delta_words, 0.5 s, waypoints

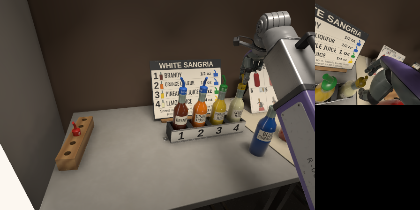R 358 213 653, 0 100 0, 32 0 95, 45, tips 15 18 122, 24 78 123, 6 78 123, -8 29 70, -17 31 62. Base. Camera 466, 1 46 89, 100 -3 0

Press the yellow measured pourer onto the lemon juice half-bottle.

R left 2 up 70 near 38 tipaway 0 open 5t500496500i500501500m501503500r500502508l499501509
